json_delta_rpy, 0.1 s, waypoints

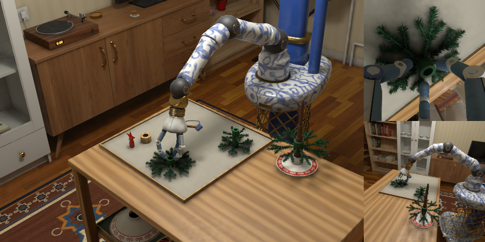R 736 -110 49, 43 6 -90, 90 10 43, 44, tips 0 -30 146, 26 15 146, -26 15 146. Base. Camera 1951 726 1123, -71 -46 -53, -51 86 -5

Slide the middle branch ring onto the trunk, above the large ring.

{"arm": {"position": {"x": 2.3, "y": 0.6, "z": -8.3}, "grip": 0.25, "thumb": {"thumb_x": 0.0, "thumb_y": 5.0, "thumb_z": -1.4}, "index": {"index_x": -5.3, "index_y": -3.4, "index_z": -1.9}, "middle": {"middle_x": 5.3, "middle_y": -2.9, "middle_z": -1.9}}, "base": {"forward": -0.3, "left": -0.7, "turn_left": 0.0}}
